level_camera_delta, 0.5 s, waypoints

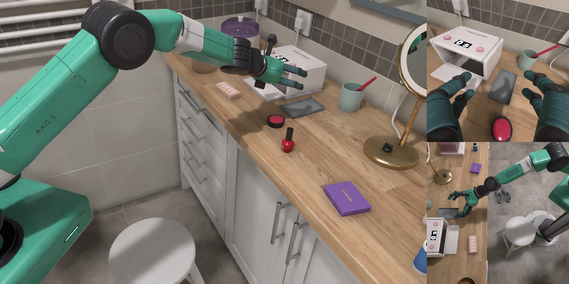R 212 440 898, 64 51 58, 73 -15 -67, 92, tips 18 -54 147, 18 54 147, -18 54 147, -18 -54 147. Camera 1423, 0 60 80, 100 0 0

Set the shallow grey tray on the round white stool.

R554565511521544501501t500500500i500500500m500500500r500500500
